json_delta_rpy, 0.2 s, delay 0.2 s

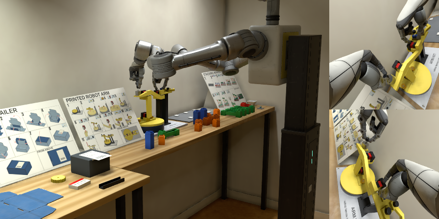R 696 49 239, 1 2 -100, 77 64 2, 13, tips 15 30 134, 16 71 135, 7 47 81, -11 43 71. L 699 245 273, 1 1 -100, -86 50 -1, 2, tips 16 -37 134, 18 -63 135, 7 -48 73, -11 -44 64. Base. Camera -759 2057 604, 57 -80 -20, -82 -58 0

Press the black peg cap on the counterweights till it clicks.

{"right": {"grip": 0.16}, "left": {"position": {"x": -0.1, "y": -0.2, "z": 0.8}, "grip": 0.00, "middle": {"middle_x": 0.1, "middle_y": -1.0, "middle_z": -2.0}, "ring": {"ring_x": 0.0, "ring_y": -0.8, "ring_z": -1.0}}}
